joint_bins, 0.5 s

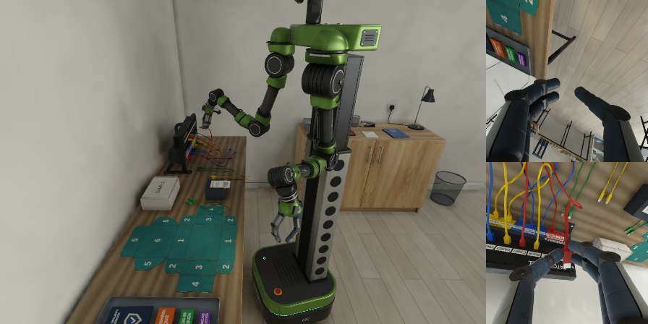R joints 48 12 110 -7 -79 -141, 453 -588 1092, 33 8 -94, -17 99 2, 7, tips 0 -13 145, 12 10 147, -12 12 147. L joints 33 -23 128 -28 -111 -35, 282 427 992, 33 34 -88, -94 6 -33, 22, tips 0 20 146, 12 -19 147, -12 -19 147. Torso joints 776. Base. Camera 602 1121 1706, -21 -86 -46, -97 24 -1

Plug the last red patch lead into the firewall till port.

103 138 57 76 149 195 0 128 128 128 128 128 128 128 128 128 128 128 128 128 128 128 44 128 128 128 128 128 128 128 128 128 128 128 128 128
